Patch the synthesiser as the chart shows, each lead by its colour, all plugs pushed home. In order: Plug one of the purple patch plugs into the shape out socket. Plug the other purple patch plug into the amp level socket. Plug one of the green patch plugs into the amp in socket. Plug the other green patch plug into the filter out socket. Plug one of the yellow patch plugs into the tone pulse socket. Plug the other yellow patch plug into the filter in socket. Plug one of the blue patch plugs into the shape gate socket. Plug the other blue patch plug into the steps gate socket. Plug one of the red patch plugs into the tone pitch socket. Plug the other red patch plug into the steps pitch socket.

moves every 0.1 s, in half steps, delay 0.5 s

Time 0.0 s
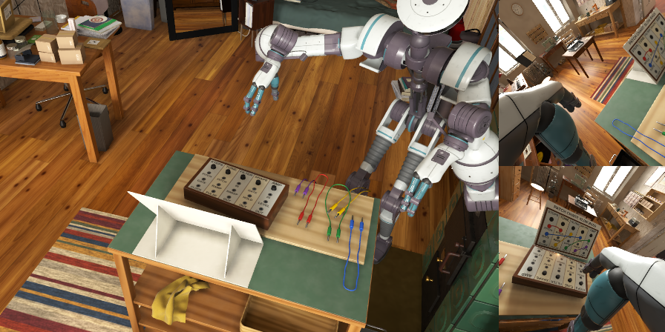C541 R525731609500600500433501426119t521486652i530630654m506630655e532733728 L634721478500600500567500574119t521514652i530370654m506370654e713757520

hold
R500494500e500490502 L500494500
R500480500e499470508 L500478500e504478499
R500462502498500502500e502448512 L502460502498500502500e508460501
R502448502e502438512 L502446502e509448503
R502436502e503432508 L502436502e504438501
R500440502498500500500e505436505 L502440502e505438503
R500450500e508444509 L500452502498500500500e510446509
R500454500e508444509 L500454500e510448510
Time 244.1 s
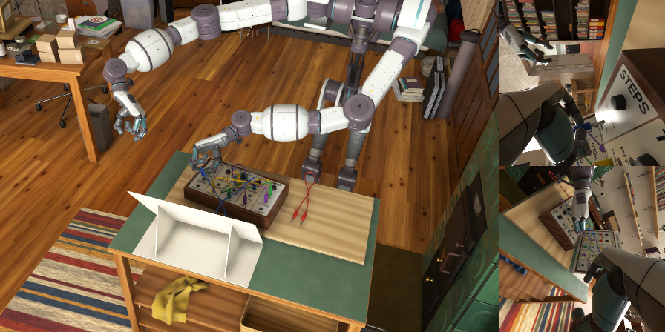C541 R396761589474587457585500448035t523520640i523596642m509554593e465689696 L468780562485551415599509487000t524458633i528431636m509444578e614731599

L500504500
L500506500
L500504500
L500504502
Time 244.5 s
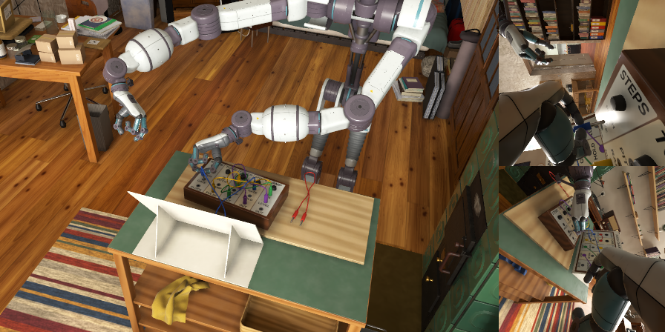C541 R396761589474587458585500448035t523520640i523596642m509554593e465689696 L468781561484551416599511488000t524458633i528431636m509444578e615731599

L500504500
L500504500
hold
L500502500
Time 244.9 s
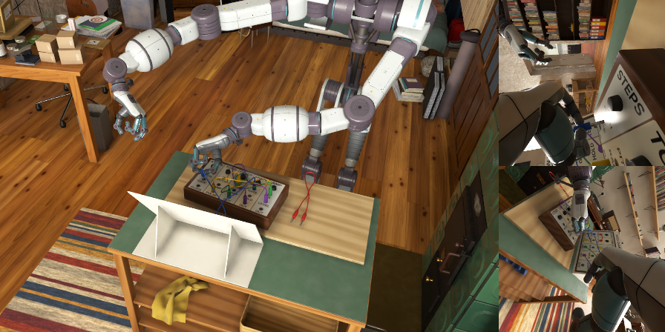C541 R396761589474587458585500448035t523520640i523596642m509554593e465689696 L468781562484551416599511488000t524458633i528431636m509444578e615732600

hold
hold
L500500500t502490495
hold
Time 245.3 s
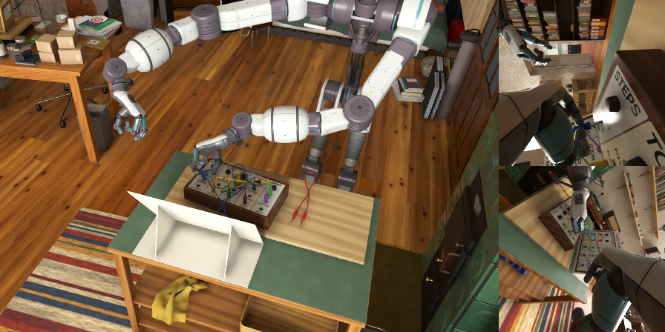C541 R396761589474587457585500448035t523520640i523596642m509554593e465689696 L468782562484551416599511487000t524458633i528431636m509444578e615732600

hold
hold
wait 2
L500502502
L499502506
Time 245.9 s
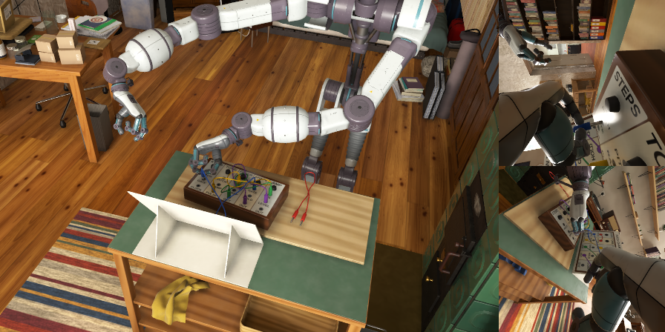C541 R396761589474587458585500448035t523520640i523596642m509554593e465689696 L468782562484551416599511487000t524458633i528431636m509444578e615733600

L500504510t502489495
L502504512t503487494i502512494
L502504512t503485493i502513493
L502506512t504483491i503515491
L499508508t504481490i504517490
L499510504t504479488i504518488
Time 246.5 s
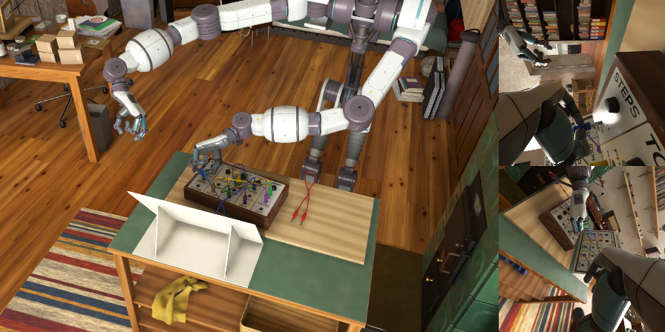C541 R396761589474587457585500448035t523520640i523596642m509554593e465689696 L468782562484551416599511487000t524458633i528431636m509444578e615733600

hold
hold
L498506500502500500500t504479489
hold
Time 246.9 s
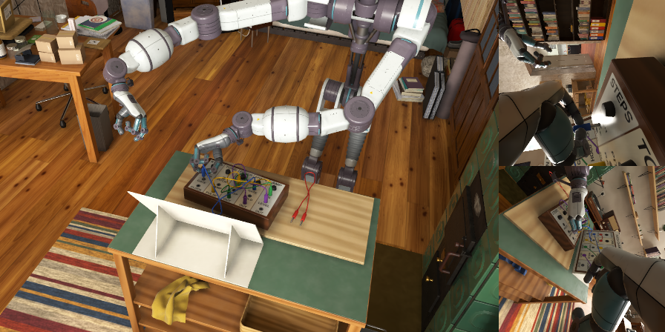C541 R396761589474587458585500448035t523520640i523596642m509554593e465689696 L469783564484551416599511487000t524458633i527431636m509444578e615734600

hold
L500506500
L500512500
L500518500
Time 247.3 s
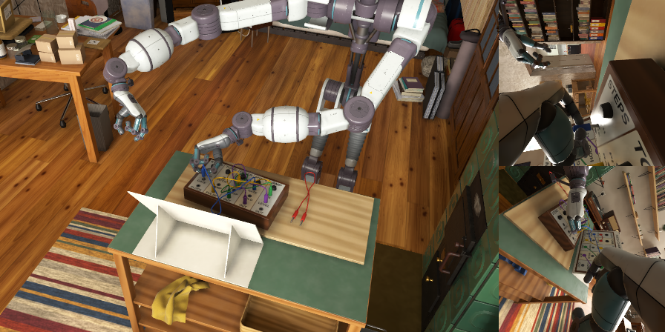C541 R396761589474587458585500448035t523520640i523596642m509554593e465689696 L469784565484551415599511487000t524457633i527431636m509444578e615734601

L498520500
L500520500
L500526500
L498528498
L499530496
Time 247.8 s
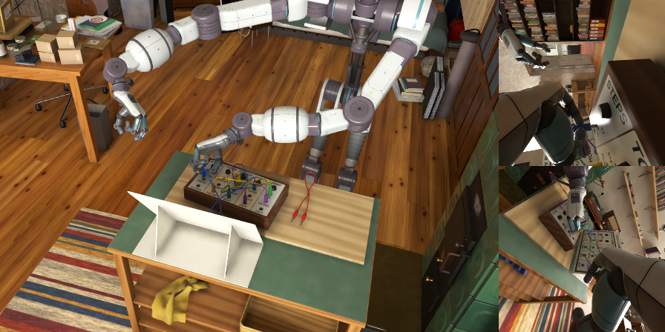C541 R396761589474587458585500448035t523520640i523596642m509554593e465689696 L469785565484551416599510487000t524457633i527431636m509444578e615734601

L500524498
L500520498
hold
hold
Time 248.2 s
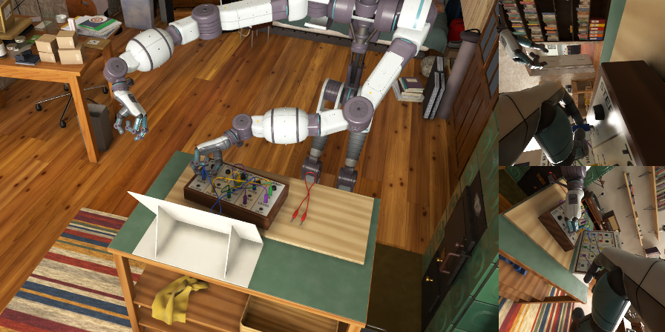C541 R396761589474587457585500448035t523520640i523596642m509554593e465689695 L469787565484551416599511487000t522457633i527431636m509444578e615735602

hold
L497510496t504485493i503515491
L497502496t502495498i501506497
Lt500501500i499500500
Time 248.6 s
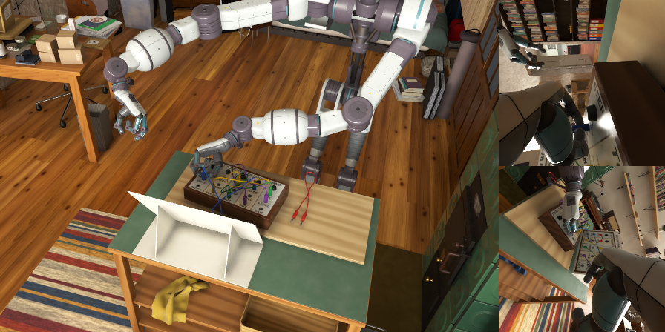C541 R397761589474587457585500448035t523520640i523596642m509554593e465689695 L469789565483551416599511487000t521457633i527431636m509444578e615737604

L500498500i499499500
L502482512i499498500
L505462528502498500500t500500499
L508444549510500496500t500503500i499497500
